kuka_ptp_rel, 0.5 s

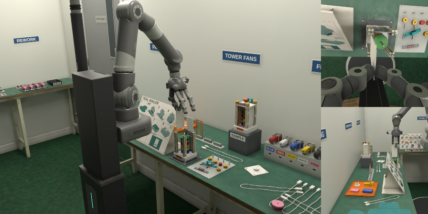R joints -27 8 -17 128 -17 51 90, 447 56 314, 1 -9 -100, 0 -100 9, 0, tips 0 -12 175, 30 95 176, 0 9 177, -30 96 176. Torso joints 864. Base. Camera -709 -1259 881, 59 75 -31, 78 -63 -4

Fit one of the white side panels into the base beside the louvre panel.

PTP_REL {A1 0.11, A2 1.20, A3 0.14, A4 0.64, A5 0.96, A6 -2.16, A7 0.53}
